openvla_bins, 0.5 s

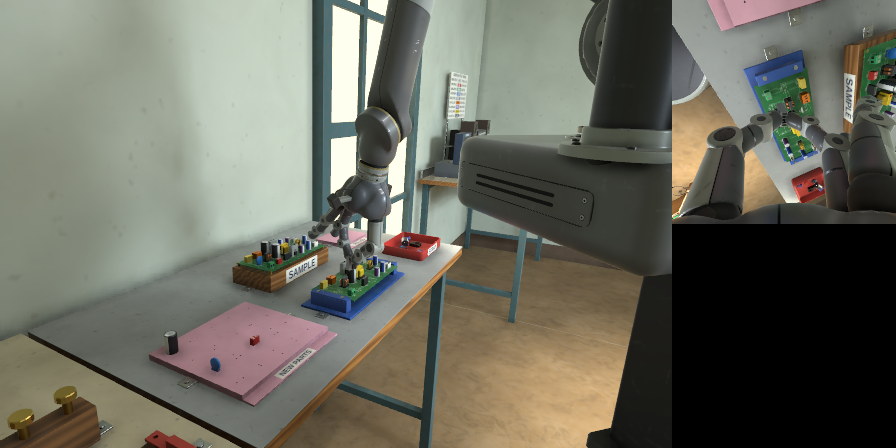R 36 61 937, -18 88 45, -63 -46 63, 3, tips 0 -15 175, 30 103 173, 0 12 177, -30 95 176. Base. Camera 419, 1 -96 -26

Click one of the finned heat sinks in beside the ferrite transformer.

160 125 179 128 70 111 0 128 128 128 128 128 128 128 128 128 128 128 128 128 128 128
